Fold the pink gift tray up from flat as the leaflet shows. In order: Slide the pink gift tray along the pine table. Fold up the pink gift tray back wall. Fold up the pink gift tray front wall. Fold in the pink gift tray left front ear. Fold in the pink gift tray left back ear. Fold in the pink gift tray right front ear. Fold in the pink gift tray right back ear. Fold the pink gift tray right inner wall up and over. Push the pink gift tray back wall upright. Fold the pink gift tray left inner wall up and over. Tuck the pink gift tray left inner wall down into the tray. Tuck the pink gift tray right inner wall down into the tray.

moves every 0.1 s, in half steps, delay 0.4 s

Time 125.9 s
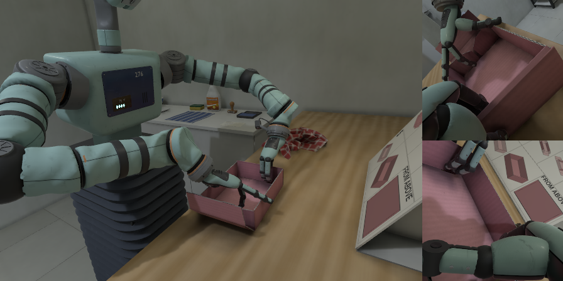C519 R506589371508600497599492492080t582481565i518556605m505630585e421536329 L536590407500600500550500587004t513467602i518451604m503449604e536531496

hold
hold
R496500501
R496486501
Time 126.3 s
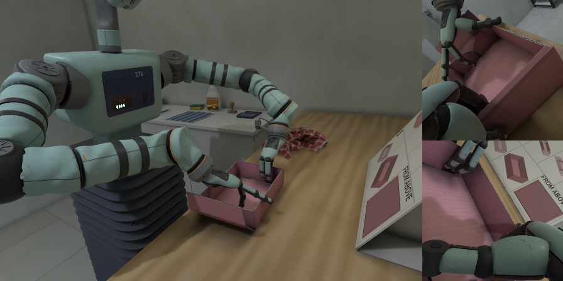C519 R506589371508600497599492492080t582481565i518556605m505630585e421536329 L536590407500600500550500587002t513466602i518452604m503451604e536531496

R498468500t491497510m498503496
R498452500t491498510m496505493
R498442502t491497508m495505493
R498442500t497498501m499503495
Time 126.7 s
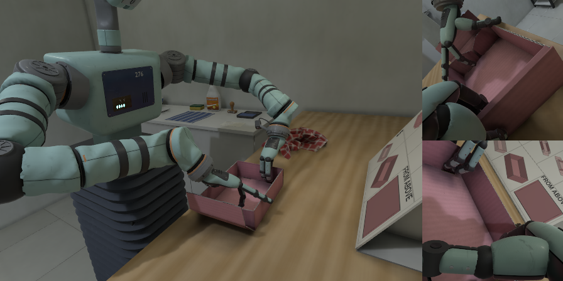C519 R506589371507600497599492492080t581480567i518556605m505628587e421535329 L536590407500600500550500587002t513466602i518452604m503451605e536531496

R498464500m501502497 Lt501488495i499509497m501505498
Rt502500498
R500496500
hold
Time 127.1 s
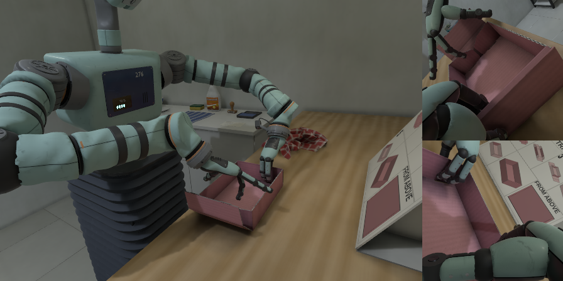C519 R506578371507600496600493493080t571479578i518556605m502629586e422528327 L536590407500600500550500587002t513465602i518452604m503451605e536531496

hold
hold
hold
R496498501
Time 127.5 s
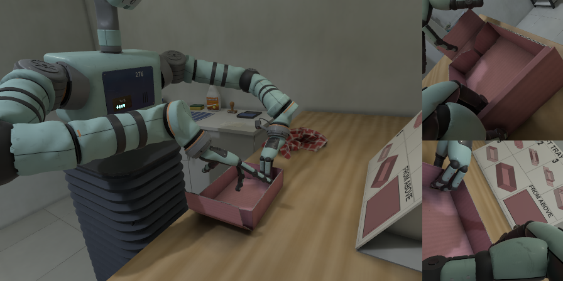C519 R506576371506600496600494493080t573478576i518556605m503629586e422527327 L536590407500600500550500587002t513465602i518452604m504451605e536531496

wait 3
Rt498499501i500502500m500502497
Rt488500510i500510502m500499501
Rt467503522i500519502m500484513
Rt452509524i500527499m500470517
Rt456510517i500523497m500467515
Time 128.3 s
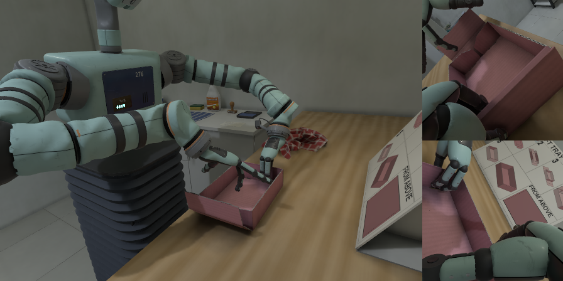C519 R506576371506600496600494493080t573478576i518557605m503629586e422527327 L536590407500600500550500587001t513465602i518452604m504451605e536531496

hold
Rm500488501
Rt493503501m500495500
hold
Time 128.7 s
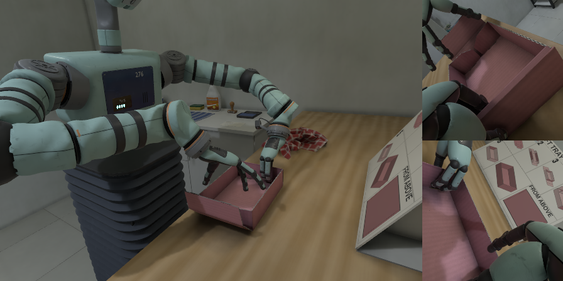C519 R506576371506600496600494493080t528484601i518583606m503601603e422527327 L536590407500600500550500587001t513465602i518452604m504451605e536531496

R501496508500492498500t496506502i500494501m500494501
R503494524501478496500t498511501i500489501m500489500
R505492534503470495500t499511501i500489500m500488500
R507492535503466495500t500512500i500493499m500489500
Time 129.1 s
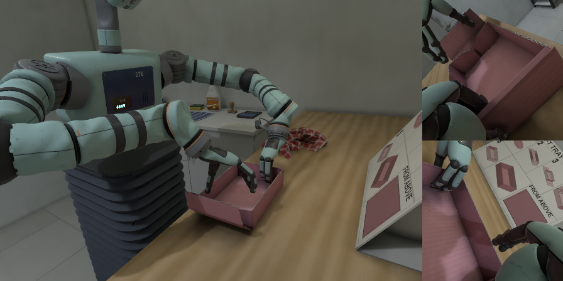C519 R506576371506600496600494493080t514489603i518588605m503590605e422527327 L536590407500600500550500587001t513465602i518452604m504451605e536531496

R507492535503466495500t500511500i500493499m500488500
R507492535505466495500t500502500i499500500m500499500
R505492536505466495500t500509500i500492500m500497500
R505492536503466495500t500502500i500498500m500498500
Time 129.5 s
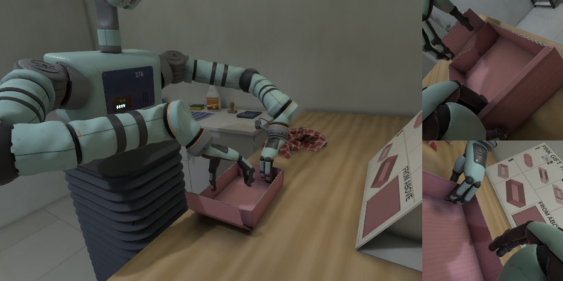C519 R507575377510600499599491514062t513501605i518576606m503577605e423527327 L536590407500600500550500587001t513465602i518452604m504451605e536531496

R507492535503466495500t500503500i500496500m500495500
R507492535503466495500t500505500i500496500m500497500
R507492535503466495500t501518498i500488499m500494499
R507492535503466495500t500501500i500499500m500499500
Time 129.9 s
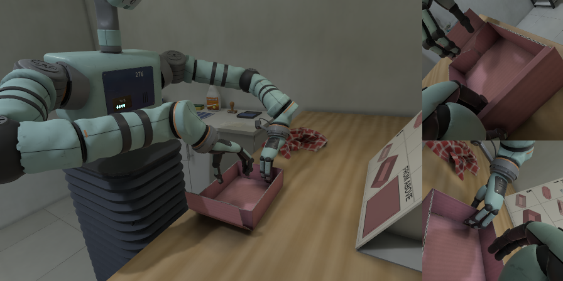C519 R509573385512599505591487538049t513509605i518570605m503572605e425527328 L536590407500600500550500587001t513465602i518452604m504451605e536531496

R505492538505466495500
R505492536505466495500m500501500
R507492535503466495500
R509492535503466495500
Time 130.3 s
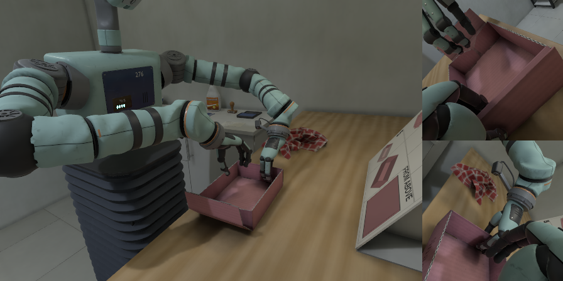C519 R511572393514598511578483560032t513519604i518562605m503566605e430525330 L536590407500600500550500587001t513465602i518452604m504451605e536531496

R511500537503472495500
R518514540505486495500
R517522536505498495500e524524523
R512520527
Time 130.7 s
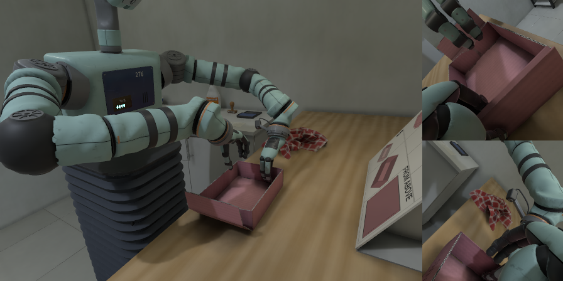C519 R513571401513598518559478578043t512511605i518568606m503567605e435528333 L536590407500600500550500587001t513465602i518452604m504451605e536531496

R506512515
hold
hold
hold
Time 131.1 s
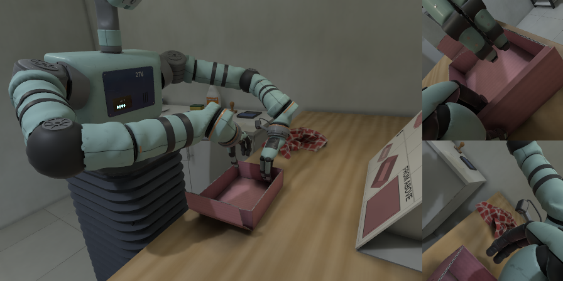C519 R517575409514597521553474581044t512511605i518568606m503567605e441532338 L536590407500600500550500587001t513465602i518452604m504451605e536531496

hold
R500506500
R500516500
R498516502 Lt502488495m500506497
R498512502
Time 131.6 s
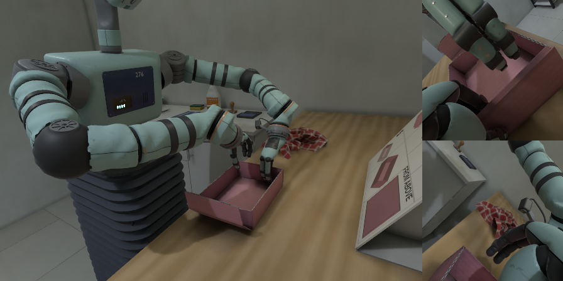C519 R517576410515597521554474580044t512511605i518568606m503567605e441533339 L536590407500600500550500587001t513465602i518452604m504451605e536531496

R498510500
R498506500
R498506500
R498510500
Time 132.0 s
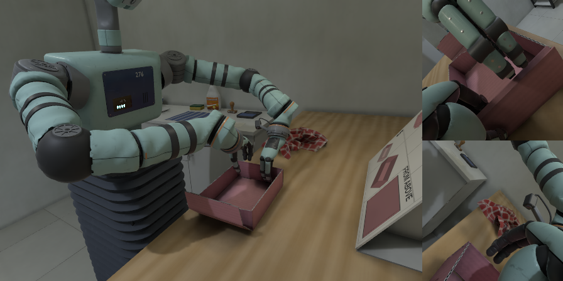C519 R518580410515597521554474580044t512511605i518568606m503567605e441535339 L536590407500600500550500587001t513465602i518452604m504451604e536531496

R498512500
R498512500m500499501
R498510500i500498500m500498501
Ri500497500
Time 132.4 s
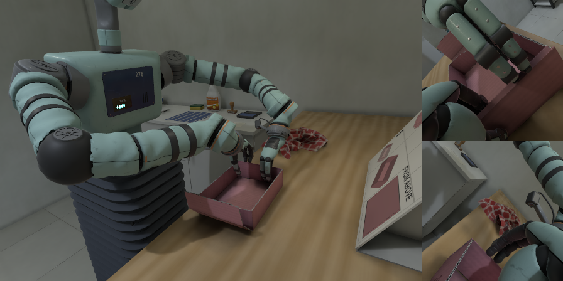C519 R518581410515596522553473580045t512511605i518569605m503569605e441536340 L536590407500600500550500587001t513465602i518452604m504451604e536531496

hold
Rm500497502
Ri501496500
hold
hold
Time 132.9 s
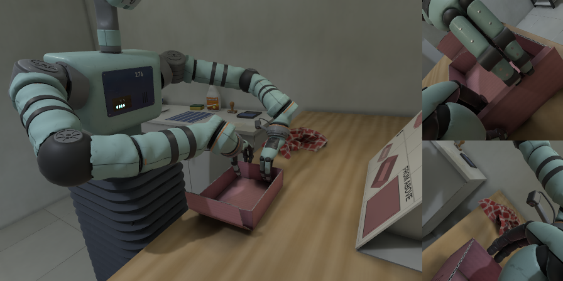C519 R518581410516596522553472580045t512511605i518568605m503568605e441537340 L536590407500600500550500587001t513465602i518452604m504451604e536531496

R496512499
R495512497i500496500 L498502500
R495512497m500497501
R495514497 L498504500
R495514495i499495500
L498504500
R495512495m500494501 L498506500
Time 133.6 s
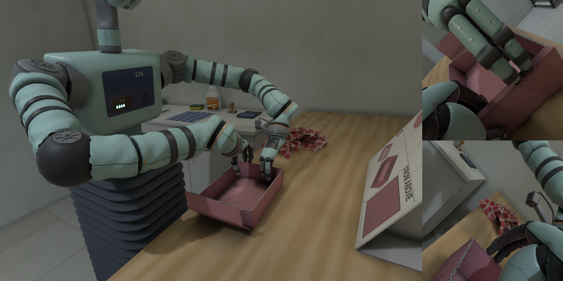C519 R518581410516596522553472580045t512511605i518569605m503569605e440537340 L536590407500600500550500587001t513465602i518452604m504451604e536531496

Ri500493499
Rm500493500
Ri500492499m500492500
hold
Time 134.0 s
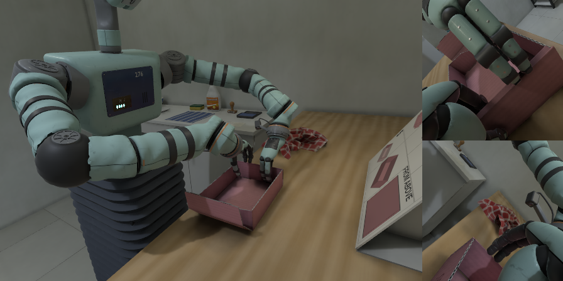C519 R517581409516596523553472580047t512511605i518570606m503571606e440537340 L536590407500600500550500587001t513465602i518452604m504451604e536531496

Ri500492500m500491500
Rm500491499 Lt502490496i499508497m500505498
Ri500492500m500490499 Lt502493498i499506498m500504498
Ri500491500 Lt502495499i499505499
Rm500490499 Lt502496499i500504499m500503499
Ri500491499m501489498 Lt501497499
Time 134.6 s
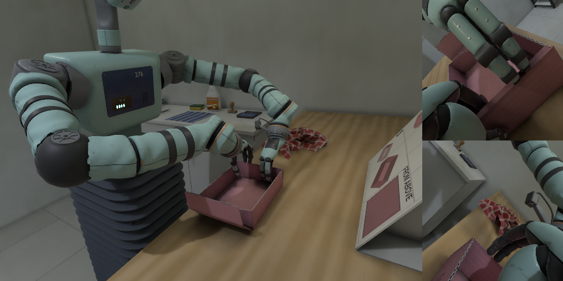C519 R517581409516596523553472580046t512511605i518569605m503570606e440537340 L536590407500600499550500587001t513465602i518452604m504451604e536531496

Li500503499m500502499
Lt501497499
Rm500488498
Lt501498499i500503499
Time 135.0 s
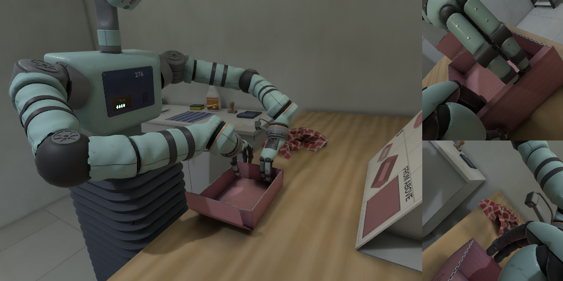C519 R517581410516596523553472580045t512511605i518568606m503570606e440537340 L536590407500600500550500587003t514466603i518452605m503451604e536531496

Lm500502500
Rm500488498 Lt501498500
Rm500487498
R493514495 Li500502499
R493516493i500493500 Lt500498499
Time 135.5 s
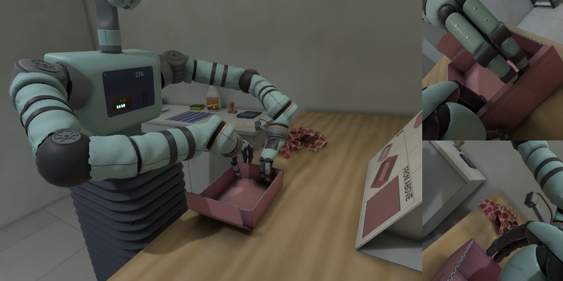C519 R518581410516596523553472580045t512511605i518567605m503569605e440537340 L536590407500600500550500587003t514466603i518451605m503450604e536531496

R495518493
R495520493497500505500m501486498
hold
R495522495m501485498
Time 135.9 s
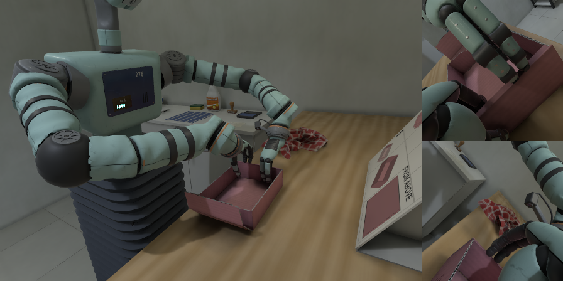C519 R517581410516596523553472580045t512511605i518567605m503570605e440538340 L536591407500600500550500587004t514466603i518451605m503450605e536531496

hold
Rm500484498
Rm500484497
hold
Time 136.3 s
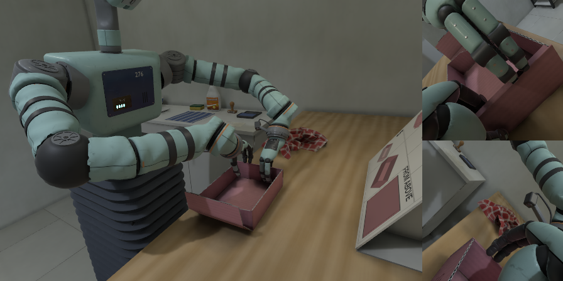C519 R517581410516596524553471580045t512511605i518568605m504570605e440538340 L535591407500600500550500587004t513467603i518451605m503450605e536531496

Rm501483497 Lt500499500
Li500501500
Lt500501500m500501499
Rm500482497 Lm500501500
Lt500501500i500501500
hold
Ri499493499m501481496 Lt500501501
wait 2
Rm501481496
Ri500494500
Rm501481496 Lm500501500
Rm501480496
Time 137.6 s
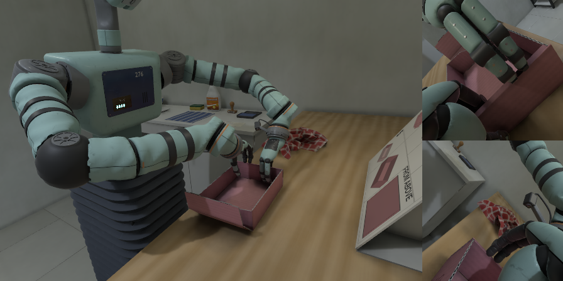C519 R518581410516596524553471580044t512511605i518567605m504569605e439538340 L535591407500600500550500587007t513469604i518450605m503449606e536532496

hold
Ri500495500
hold
R493522493
Ri499495500m500479496
R493524493
R493526493
R493528491
Rm501478496
R495530491m501477495
Ri501495500
Rm501477495
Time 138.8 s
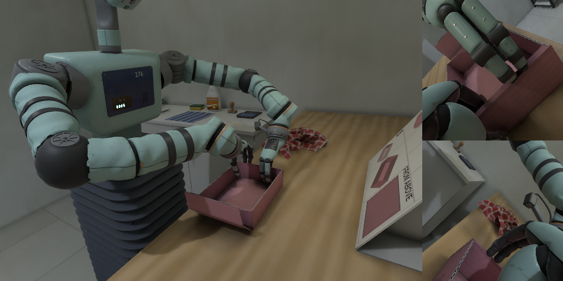C519 R517581410517596524553471580045t512511605i517567605m503570605e439539340 L535591407500600500550500587007t513469604i518450605m503449606e536532496

hold
Rm501476495
hold
hold
hold
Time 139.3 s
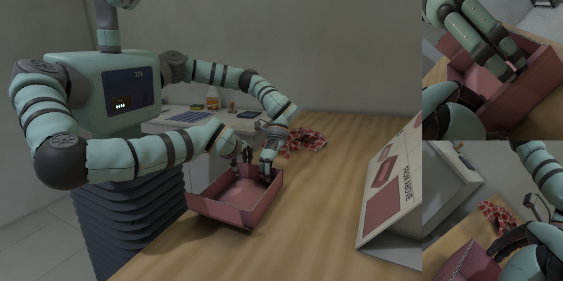C519 R517581409517595525553470580045t512511605i518567605m504569605e439539340 L535591407500600500550500587007t513469604i518450605m503449606e536532496

hold
Rm500476495
hold
Ri500496500
R495524495
R495518495i499497500m501476495
R495514495
R495514495
R495514495
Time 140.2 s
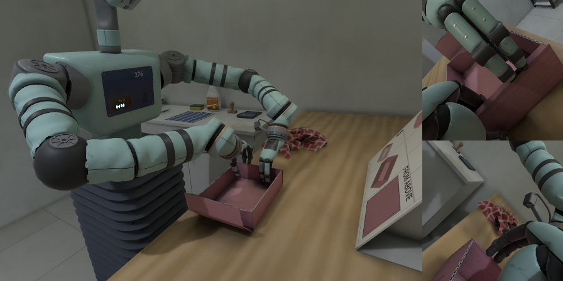C519 R517581409517595524553470580044t512511605i518567605m503568605e439539340 L535591407500600500550500587008t513469604i518449606m503448606e536532496

Ri500499500
hold
Ri500501500m500479494
hold
